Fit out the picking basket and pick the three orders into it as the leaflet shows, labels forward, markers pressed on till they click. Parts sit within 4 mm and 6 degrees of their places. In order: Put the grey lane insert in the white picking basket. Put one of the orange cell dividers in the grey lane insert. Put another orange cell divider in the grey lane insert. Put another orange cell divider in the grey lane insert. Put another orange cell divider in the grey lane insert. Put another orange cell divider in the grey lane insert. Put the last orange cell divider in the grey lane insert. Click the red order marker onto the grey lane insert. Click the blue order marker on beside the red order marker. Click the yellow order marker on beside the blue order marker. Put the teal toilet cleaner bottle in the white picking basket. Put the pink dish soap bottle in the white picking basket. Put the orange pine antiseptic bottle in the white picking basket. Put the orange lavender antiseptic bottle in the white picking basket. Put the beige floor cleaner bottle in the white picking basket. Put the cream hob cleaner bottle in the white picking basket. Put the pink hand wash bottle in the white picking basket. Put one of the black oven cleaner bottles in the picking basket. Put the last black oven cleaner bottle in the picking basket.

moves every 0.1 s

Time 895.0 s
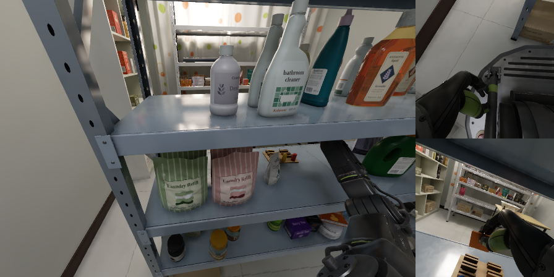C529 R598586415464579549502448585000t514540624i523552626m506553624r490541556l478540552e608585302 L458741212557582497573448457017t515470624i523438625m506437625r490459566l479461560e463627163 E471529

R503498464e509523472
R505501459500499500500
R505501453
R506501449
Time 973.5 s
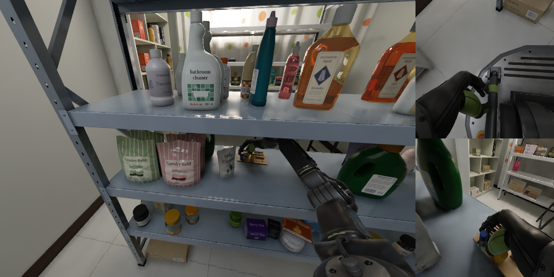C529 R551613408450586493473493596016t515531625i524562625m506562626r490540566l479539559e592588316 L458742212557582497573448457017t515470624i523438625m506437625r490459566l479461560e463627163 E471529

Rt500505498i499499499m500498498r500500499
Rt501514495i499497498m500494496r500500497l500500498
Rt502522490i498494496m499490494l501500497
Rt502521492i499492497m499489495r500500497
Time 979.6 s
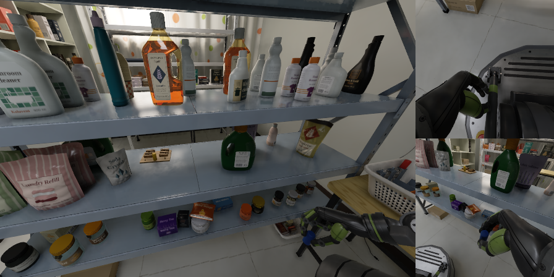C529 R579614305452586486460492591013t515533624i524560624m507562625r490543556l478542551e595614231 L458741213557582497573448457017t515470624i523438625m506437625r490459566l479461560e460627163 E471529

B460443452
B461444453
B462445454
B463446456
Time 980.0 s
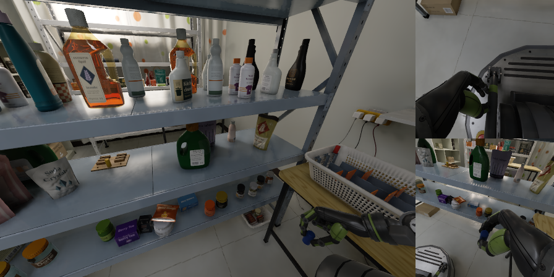C529 R579614305452586486460492591013t515533624i524560624m507562625r490543556l478542551e595614231 L458741213557582497573448457017t515470624i523438625m506437625r490459566l479461560e460627163 E471529

B464448458
B467452460
B470457463
B473460467
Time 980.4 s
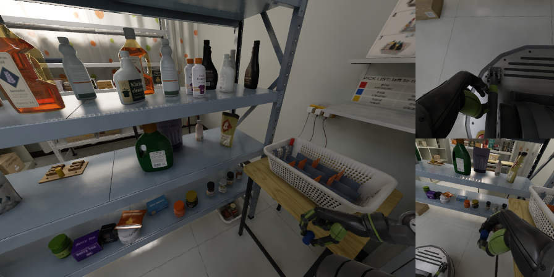C529 R578614305451586486460492591013t515533624i524560624m507562625r490543556l478542551e595614230 L458741213557582497573448457017t515470624i523438625m506437625r490459566l479461560e460627163 E471529

B476465472
B480470475
Rt502514495m499490496 B483475479
B487481484
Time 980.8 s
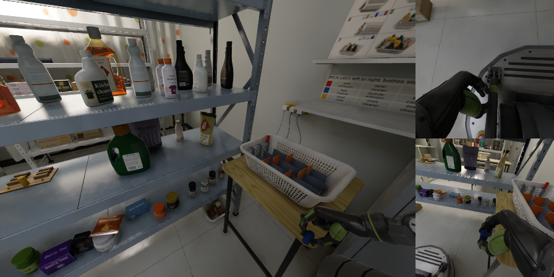C529 R578614305451586486460492591013t516533624i524560625m506562625r490543556l478542551e597614230 L458741213557582497573448457017t515470624i523438625m506437625r490459566l479461560e461627163 E471529

B491487489
B496492494
hold
Rt499514496
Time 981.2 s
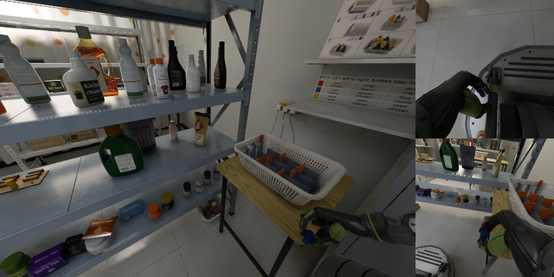C529 R578614305452586486460492591013t517533624i524560625m506562625r490543556l478542551e598614229 L458741213557582497573448457017t515470624i523438625m506437625r490459566l479461560e462627163 E471529

hold
hold
hold
hold
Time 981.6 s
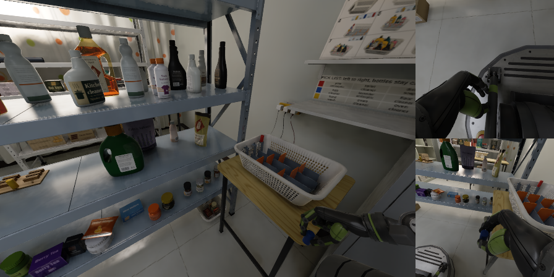C529 R579614305452586486460492591013t516533624i524560625m506562625r490543556l478542551e599614229 L458741213557582497573448457017t515470624i523438625m506437625r490459566l479461560e463627164 E471529

hold
hold
Re494509507
Re487518516
Re484521520
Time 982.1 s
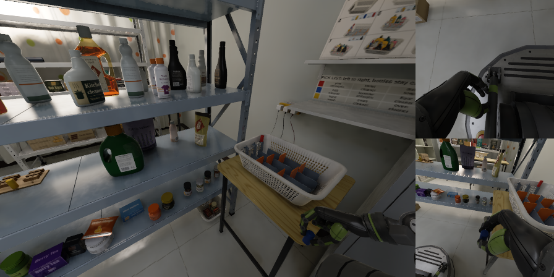C529 R579614305451586487460492591013t516533624i524560625m506562625r490543556l478542551e596618233 L458741213557582497573448457017t515470624i523438625m506437625r490459566l479461560e463627164 E471529

Re484520522
Re484518524
R498499500e486515522
Rt498514496e492508513
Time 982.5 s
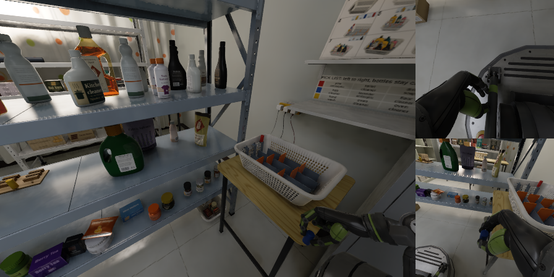C529 R579614305452587487460492591013t516533624i524560625m506562625r490543556l478542551e589626243 L458741213557582497573448457017t515470624i523438625m506437625r490459566l479461560e463627163 E471529

hold
hold
hold
R495494515e513492500
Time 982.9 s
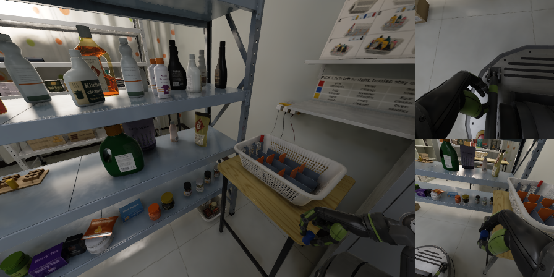C529 R579614305452587486460492591013t515533624i524560625m506562625r490543556l478542551e588627244 L458741213557582497573448457017t515470624i523438625m506437625r490459566l479461560e463627163 E471529

R490489529499501500500e525484505
R487486540499502500500t500515495e526485519
R485484546500503499500t500517494i499495499m500488495
R483482548500503499500t500520492i499494498m500487494
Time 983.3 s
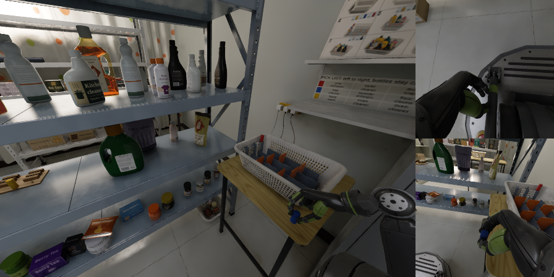C529 R574609321452587486462493592013t515533624i524560625m506562625r490543556l478542551e599620253 L458741213557582497573448457017t515470624i523438625m506437625r490459566l479461560e463627163 E471529

R483482549500503500500t500521492i499493498m499486494
R483482549500503500500
R483482549500504499500t500520492
R483482550500504499500
